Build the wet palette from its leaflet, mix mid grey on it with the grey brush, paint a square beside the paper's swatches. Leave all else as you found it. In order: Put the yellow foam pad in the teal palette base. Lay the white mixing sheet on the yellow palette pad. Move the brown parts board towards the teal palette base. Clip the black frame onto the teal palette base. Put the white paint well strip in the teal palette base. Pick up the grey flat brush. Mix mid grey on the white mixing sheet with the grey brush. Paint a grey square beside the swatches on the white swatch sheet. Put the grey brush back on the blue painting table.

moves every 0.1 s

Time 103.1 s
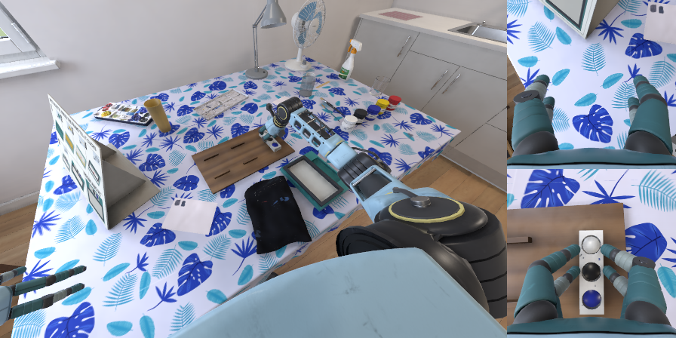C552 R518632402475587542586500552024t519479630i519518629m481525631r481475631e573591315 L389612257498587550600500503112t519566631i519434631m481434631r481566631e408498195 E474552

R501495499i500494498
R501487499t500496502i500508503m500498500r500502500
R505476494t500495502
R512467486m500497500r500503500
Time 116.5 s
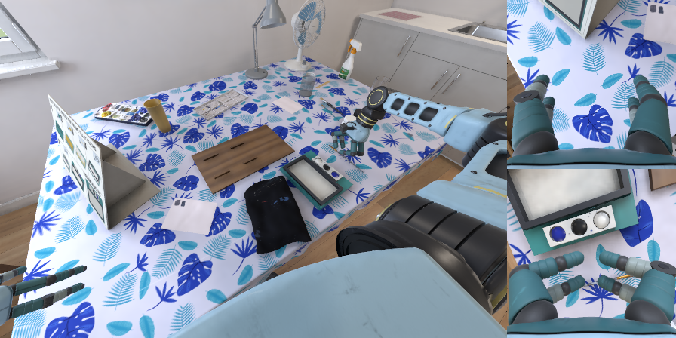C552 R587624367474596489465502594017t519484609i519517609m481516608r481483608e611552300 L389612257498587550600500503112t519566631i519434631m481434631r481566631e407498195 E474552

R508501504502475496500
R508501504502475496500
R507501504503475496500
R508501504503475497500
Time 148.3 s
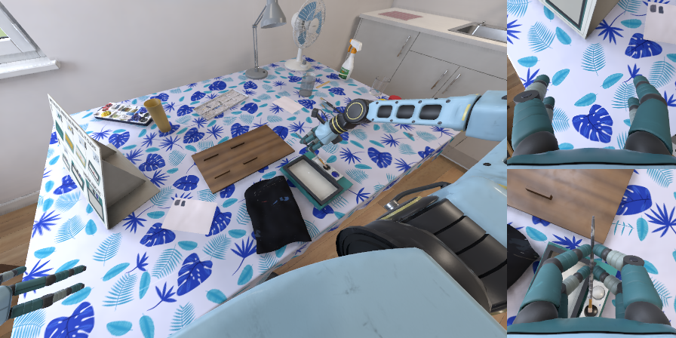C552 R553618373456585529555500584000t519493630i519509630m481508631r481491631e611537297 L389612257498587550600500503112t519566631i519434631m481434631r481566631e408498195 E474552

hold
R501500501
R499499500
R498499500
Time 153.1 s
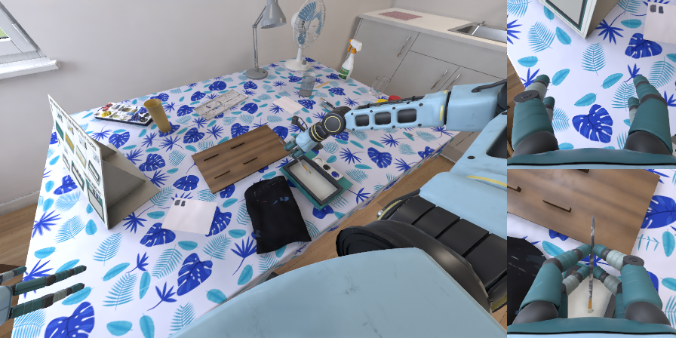C552 R537621368456585529555500584000t519493631i519509630m481508630r481491631e605534303 L389612257498587550600500503112t519566631i519434631m481434631r481566631e408498195 E474552

R492500502
R492499497
R495499493
R500499491
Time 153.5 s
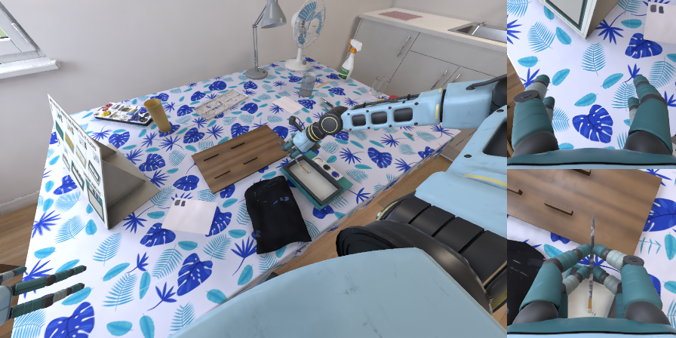C552 R534622367456585529555500584000t519493631i519509630m481508630r481491631e604533305 L389612257498587550600500503112t519566631i519434631m481434631r481566631e408498195 E474552

R505499493
R508499496
R507499501
R505500505
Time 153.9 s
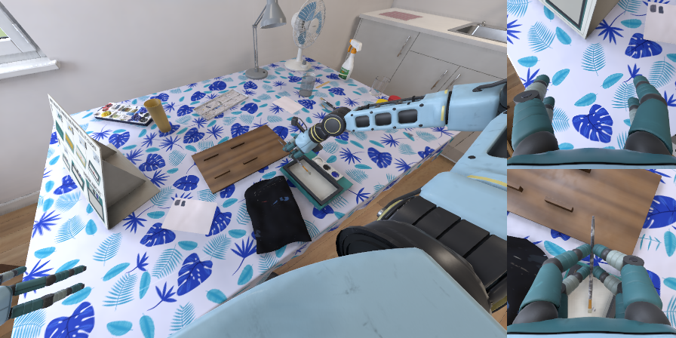C552 R536621367456585530555500584000t519493631i519509630m481508630r481491631e605534303 L389612257498587550600500503112t519566631i519434631m481434631r481566631e408498195 E474552

R500500506
R496500506
R493499502
R493499497
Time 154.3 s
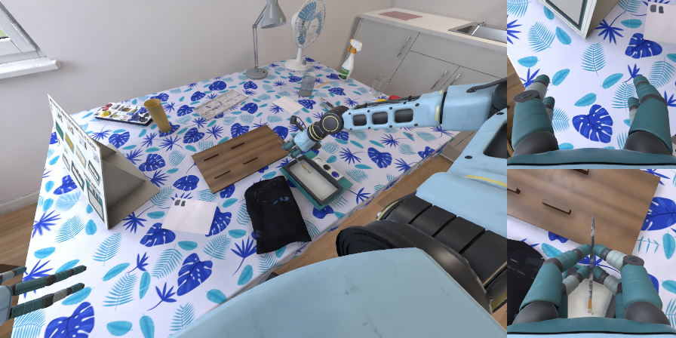C552 R535622368456585529555500584000t519493631i519509630m481508630r481491631e604535304 L389612257498587550600500503112t519566631i519434631m481434631r481566631e408498195 E474552

R496498493
R500499491
R504499493
R507499496
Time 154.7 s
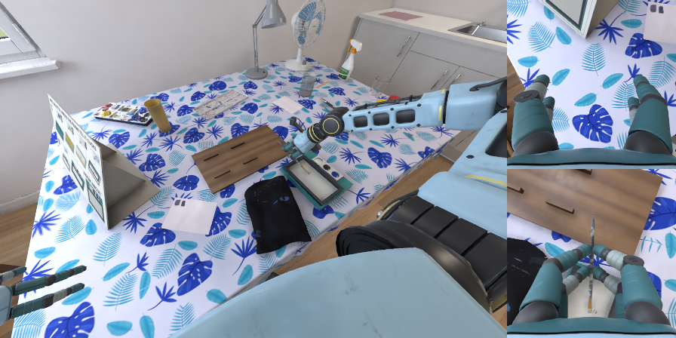C552 R535621366456585530555499584000t519493631i519509630m481508630r481491631e604533304 L389612257498587550600500503112t519566631i519434631m481434631r481566631e408498195 E474552

R507500501
R506500505
R501500506
R496499506
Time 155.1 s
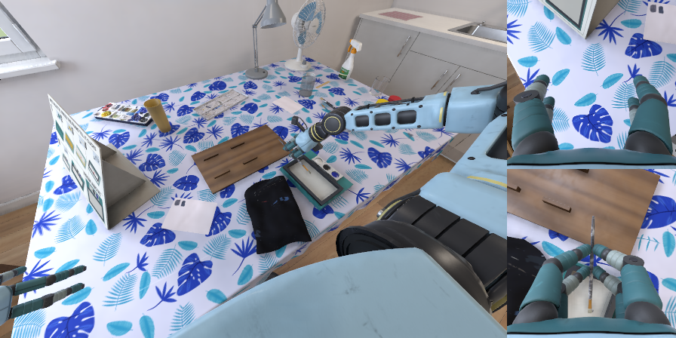C552 R536622368456585529555500584000t519493631i519509630m481508630r481491631e605535303 L389612257498587550600500503112t519566631i519434631m481434631r481566631e408498195 E474552

R493499502
R492499497
R495499493
R500499491
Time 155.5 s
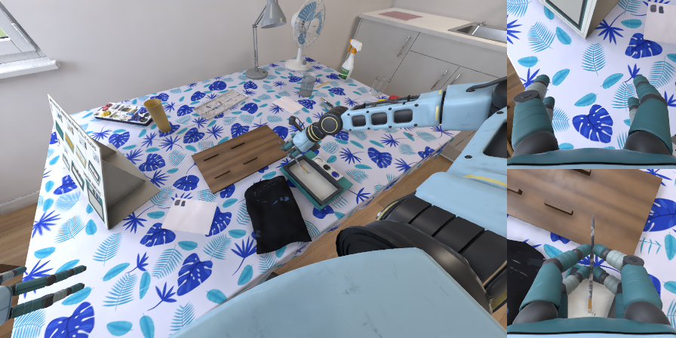C552 R534622367456585529555500584000t519493631i519509630m481508630r481491631e604535305 L389612257498587550600500503112t519566631i519434631m481434631r481566631e408498195 E474552

R505499493
R508499496
R507499501
R505499505
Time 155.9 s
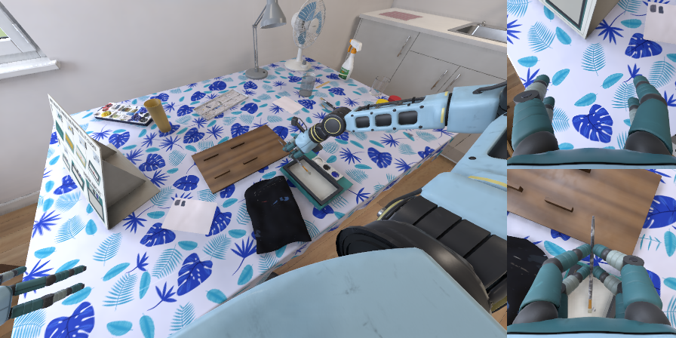C552 R536621366456585530555500584000t519493631i519509630m481508630r481491631e606535303 L389612257498587550600500503112t519566631i519434631m481434631r481566631e408498195 E474552

R501499506
R496500505
R493499502i500483491m500482490r500520489
R492499497
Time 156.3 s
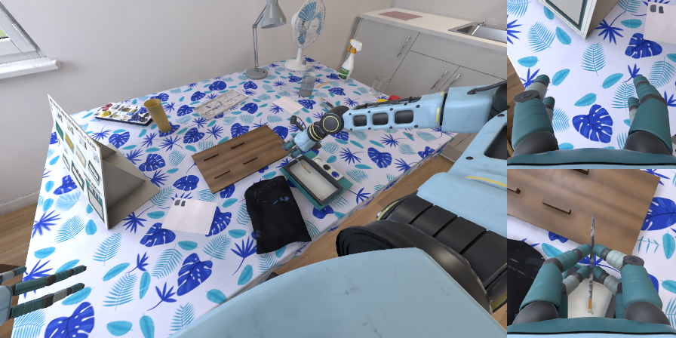C552 R535622368456585529555500584000t519493631i519509630m481508630r481491631e605536304 L389612257498587550600500503112t519566631i519434631m481434631r481566631e408498195 E474552

R495499493
R500499491
R505499493
R508499497
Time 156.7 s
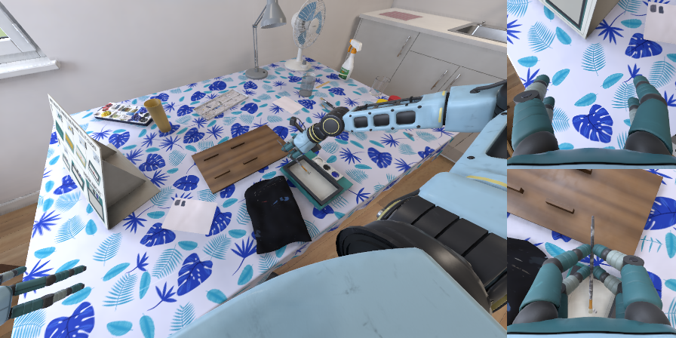C552 R535621366456585530555499584000t519493631i519509630m481508630r481491631e605535304 L389612257498587550600500503112t519566631i519434631m481434631r481566631e408498195 E474552

R507500501
R505500505
R501500506
R496499506
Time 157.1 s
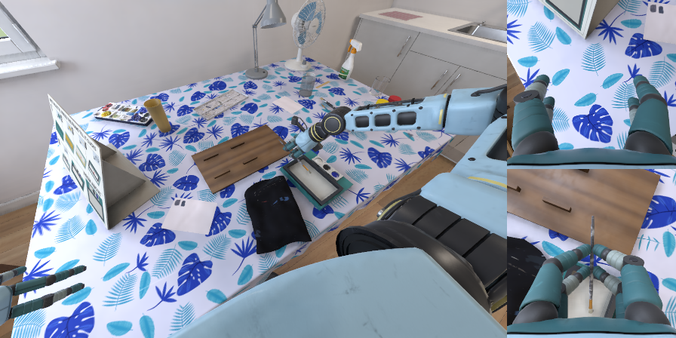C552 R536622368456585529555500584000t519493631i519509630m481508630r481491631e606536303 L389612257498587550600500503112t519566631i519434631m481434631r481566631e408498195 E474552

R493499502
R492499498
R494499496
hold
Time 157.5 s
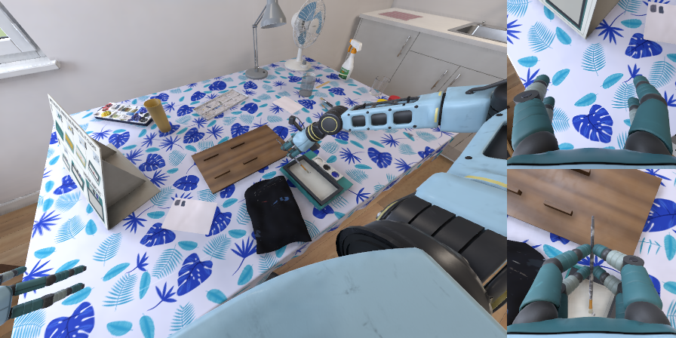C552 R534622368456585529555500584000t519493631i519509630m481508630r481491631e605536304 L389612257498587550600500503112t519566631i519434631m481434631r481566631e408498195 E474552

hold
hold
hold
R502499496
R503499493
